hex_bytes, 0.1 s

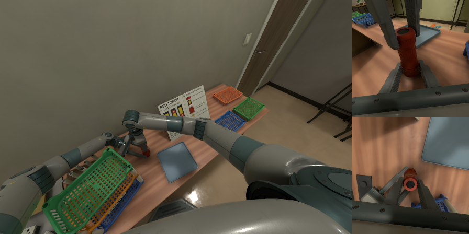R -197 664 341, 0 100 0, 49 0 -87, 41. L -199 757 342, 87 47 -13, -15 0 -99, 48. Base. Camera 776, 0 75 66, 100 0 0

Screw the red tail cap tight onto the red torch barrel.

8058048028087FC848C16800800800800800800B3D800800800
